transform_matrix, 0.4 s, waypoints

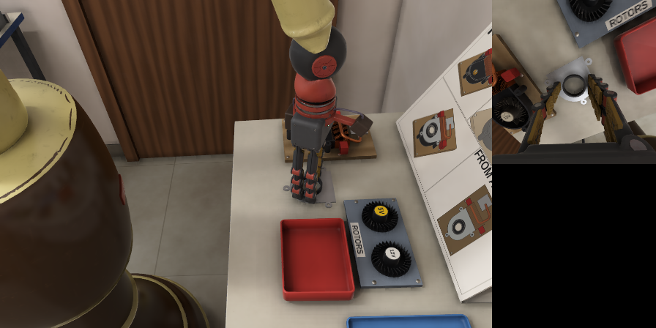R 557 -75 22, -1 0 -100, -65 -76 0, 57. Camera 348 -575 625, 12 69 -71, 96 -25 -8
matrix: 0.763 -0.647 -0.007 0.557 -0.647 -0.763 0.000 -0.075 -0.006 0.004 -1.000 0.022; gripper: 0.057

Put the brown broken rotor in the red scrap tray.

matrix: 0.762 -0.647 -0.007 0.561 -0.647 -0.762 0.001 -0.065 -0.006 0.004 -1.000 0.065; gripper: 0.034
